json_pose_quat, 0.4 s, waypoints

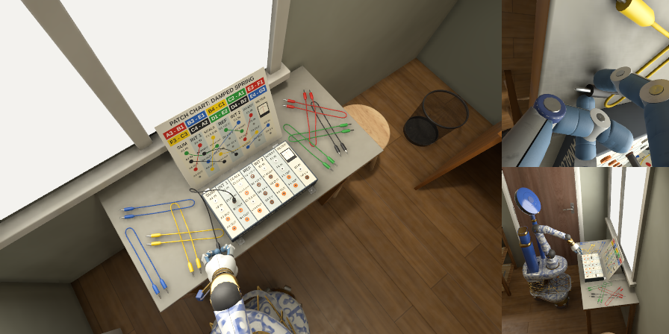R 393 -74 10, 48 -14 -87, 84 -22 50, 26, tips 0 28 102, 13 9 146, -16 9 147. Base. Camera 264 -94 995, 30 -22 -93, -58 -82 1
{"arm": {"position": [0.393, -0.074, 0.010], "rotation": [0.209, 0.767, 0.588, 0.151], "gripper": 0.026, "thumb": [0.000, 0.028, 0.102], "index": [0.013, 0.009, 0.146], "middle": [-0.016, 0.009, 0.147]}, "base": [0.000, 0.000, 0.000]}

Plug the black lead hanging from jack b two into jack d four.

{"arm": {"position": [0.399, -0.046, 0.014], "rotation": [0.207, 0.766, 0.590, 0.151], "thumb": [0.000, 0.028, 0.101], "index": [0.021, 0.006, 0.148], "middle": [-0.011, 0.004, 0.145]}, "base": [0.000, 0.000, 0.001]}
